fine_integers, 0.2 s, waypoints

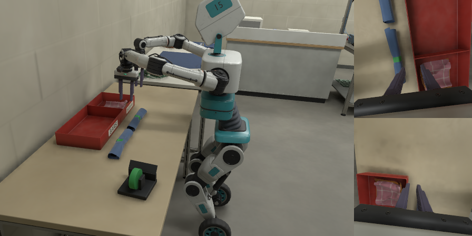R 546 -99 150, 4 0 -100, -100 5 -4, 22. L 564 102 130, 3 0 -100, 100 0 3, 51. Base. Camera 41 1673 770, 13 -90 -42, -99 -16 5
54572,-9935,14984,-21459,22564,-408,2227,56356,10185,12985,22007,22073,335,5054,0,0,0

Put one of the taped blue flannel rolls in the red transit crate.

51470,-12619,15954,-21206,23092,-154,2227,54429,10926,12725,22107,22171,72,5554,-14,1,0
